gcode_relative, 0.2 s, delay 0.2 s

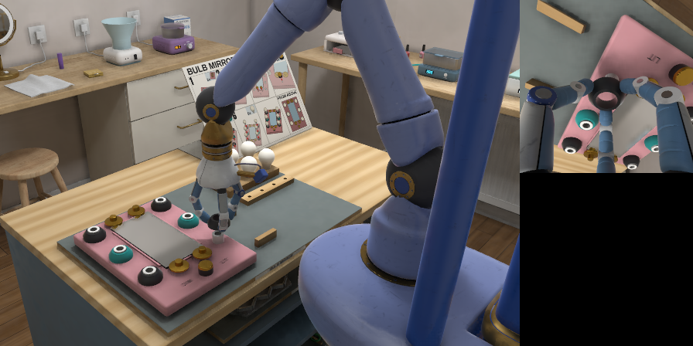R 405 120 92, -1 0 -100, 4 100 0, 39, tips 0 -26 146, 23 14 146, -26 14 146. Base. Camera -315 753 696, 61 -64 -46, -72 -69 1

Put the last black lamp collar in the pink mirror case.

G91 G1 X-0.3 Y0.6 Z-0.6 A0.0 B0.0 C0.0 S24.4
